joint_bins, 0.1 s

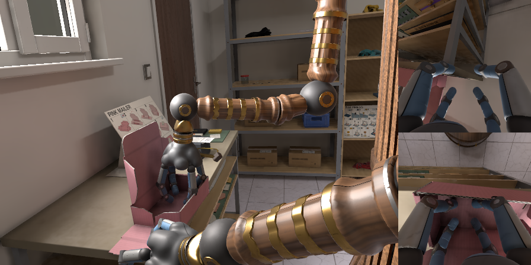R joints -80 4 55 96 -6 -91 -23, 537 -17 25, 13 1 -99, 68 73 9, 52, tips 0 -36 179, 37 0 179, 0 36 179, -36 0 179. L joints -73 -51 34 98 51 0 -54, 501 293 14, 72 -43 -55, -10 72 -69, 70, tips 0 45 179, 44 0 179, 0 -45 179, -45 0 179. Torso joints 577. Base. Camera 202 806 454, 29 -92 -25, -96 -28 -8

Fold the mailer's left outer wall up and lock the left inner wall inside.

128 128 128 129 128 128 128 74 128 128 128 127 128 128 128 128 128 128 128 128 118 125 129 125 133 133 130 91 128 128 128 128 128 128 128 128 128 128 128 128 127 128 128 128
